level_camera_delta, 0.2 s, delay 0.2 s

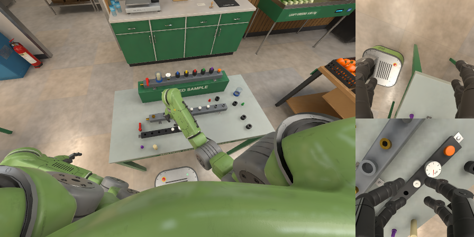R -26 698 356, 1 100 1, 81 0 -59, 31, tips 18 -23 147, 18 24 147, -18 23 147, -18 -23 147. L -521 671 60, 0 100 0, -50 0 87, 126, tips 18 74 147, 18 -74 147, -18 -74 147, -18 74 147. Base. Head -10 62. Camera 1639, 0 88 47, 100 0 0

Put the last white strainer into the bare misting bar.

R479535466499511500501t500500500i500500500m500500500r500500500 L500500500 B500500500 E500500
